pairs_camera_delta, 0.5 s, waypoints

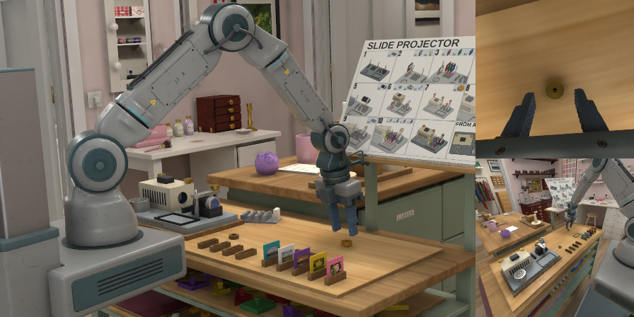R 251 163 1649, 19 95 26, 57 11 -81, 47. Base. Camera 505, -5 -98 -17

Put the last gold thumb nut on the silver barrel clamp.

position x=+6 y=+28 z=+8 rotation rx=-0.1 ry=+1.0 rz=-0.1 | base forward=+0 left=+0 turn_left=+0.0
